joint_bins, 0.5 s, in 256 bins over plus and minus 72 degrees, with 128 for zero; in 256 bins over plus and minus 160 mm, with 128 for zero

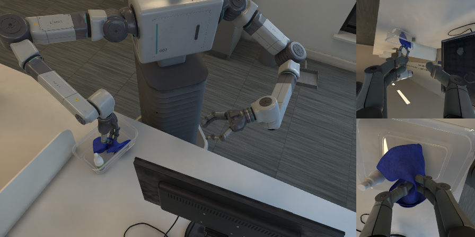R joints 20 99 -36 128 -97 66 80, 331 -375 111, 0 0 -100, -71 71 0, 3, tips 0 -14 146, 12 6 148, -12 6 148. L joints 60 43 -68 95 -54 55 14, 490 -17 232, -16 -90 -41, 98 -17 -1, 42, tips 0 30 145, 12 -29 147, -12 -29 147. Torso joints 245. Camera 1004 -353 1080, -56 23 -79, 33 94 4

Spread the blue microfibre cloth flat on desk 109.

140 124 150 133 148 150 115 0 128 127 128 128 129 128 128 128 128 128 128 128 128 128 128 128 85 128 128 128 128 128 128 128 128 128 128
